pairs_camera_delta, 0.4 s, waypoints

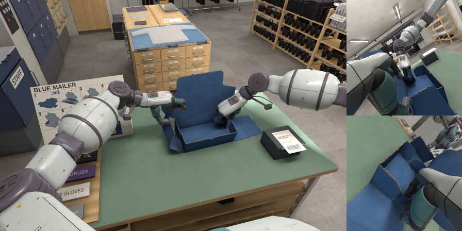R 238 27 1027, -5 55 83, -96 20 -19, 0, tips 23 46 132, 28 64 135, 9 56 78. L 8 5 895, 51 59 63, -82 55 15, 35, tips 23 -20 139, 23 -96 141, 9 -54 93. Base. Camera 1535, -3 -77 -64

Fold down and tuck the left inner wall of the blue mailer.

R: position x=+1 y=+12 z=+10 rotation rx=-0.3 ry=+0.1 rz=-0.4 thumb thumb_x=+3 thumb_y=+17 thumb_z=-7 index index_x=+3 index_y=-16 index_z=-9 middle middle_x=+0 middle_y=+0 middle_z=+1 | L: position x=+55 y=-7 z=+13 rotation rx=-0.4 ry=-1.3 rz=+1.8 grip=-1 thumb thumb_x=+0 thumb_y=+0 thumb_z=+0 index index_x=+0 index_y=+0 index_z=+1 middle middle_x=+0 middle_y=+0 middle_z=+0
